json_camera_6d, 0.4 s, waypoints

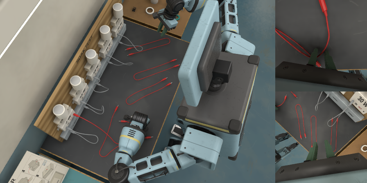R 130 -330 1374, -25 49 83, -55 -78 30, 24. L 21 228 1441, 5 41 91, 64 -71 29, 24. Base. Camera 1446, 1 -36 -93
{"right": {"position": [0.130, -0.330, 1.374], "rotation": [-0.799, 0.382, -0.465, -0.547, -0.783, 0.297], "gripper": 0.024}, "left": {"position": [0.021, 0.228, 1.441], "rotation": [-0.766, -0.569, 0.299, 0.641, -0.713, 0.286], "gripper": 0.024}, "base": [0.000, 0.000, 0.000]}

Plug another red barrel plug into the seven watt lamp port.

{"right": {"position": [0.130, -0.330, 1.374], "rotation": [-0.799, 0.382, -0.465, -0.547, -0.783, 0.297], "gripper": 0.024}, "left": {"position": [0.008, 0.209, 1.407], "rotation": [-0.768, -0.597, 0.232, 0.641, -0.713, 0.283], "gripper": 0.024}, "base": [0.000, 0.000, 0.000]}
